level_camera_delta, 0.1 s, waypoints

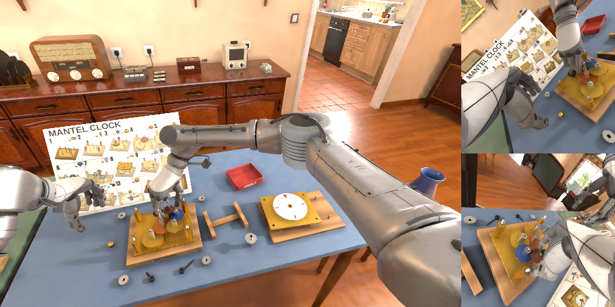R -190 572 455, -2 100 -3, -66 -3 -75, 24, tips 14 23 134, 16 79 135, 7 47 80, -11 44 71. L -359 479 364, 0 100 0, -6 0 -100, 60, tips 12 -12 134, 25 -89 136, 6 -89 136, -11 -89 131. Base. Camera 638, 0 61 79, 100 0 0

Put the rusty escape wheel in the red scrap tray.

R500499500500500500492t501506500i500495500m500500500r500500498 L500500500499499500501t500501500i500501500m500500500r500500500 B500500500
